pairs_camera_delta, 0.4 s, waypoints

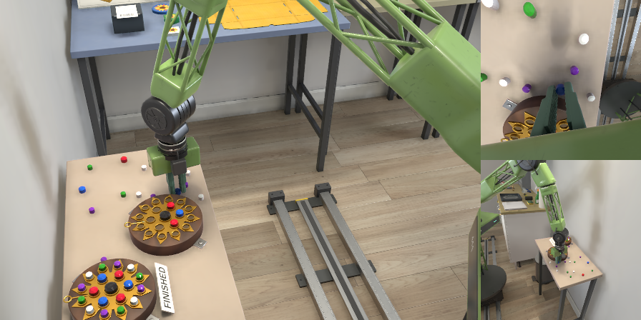R -151 80 1228, 0 78 63, 92 -25 31, 15. Camera 839, 0 -78 -63

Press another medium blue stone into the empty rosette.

position x=-4 y=-23 z=-51 rotation rx=+0.0 ry=+2.6 rz=+2.2 grip=-15
